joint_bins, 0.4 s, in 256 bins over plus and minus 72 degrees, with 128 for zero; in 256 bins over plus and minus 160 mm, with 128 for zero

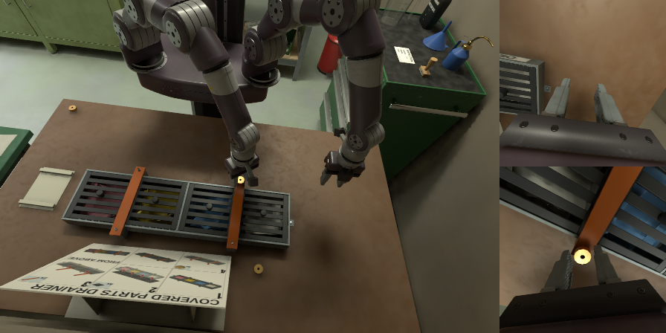R joints -49 44 30 71 0 35 -166, 361 162 77, 1 0 -100, 58 -81 0, 38. L joints 39 29 25 93 0 33 -40, 370 445 146, 0 0 -100, 0 100 0, 42. Torso joints 812. Base. Camera 770 166 812, -53 3 -85, -8 99 8

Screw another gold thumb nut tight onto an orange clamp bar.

128 128 128 128 128 129 128 50 128 128 128 128 128 128 128 114 128 128 128 128
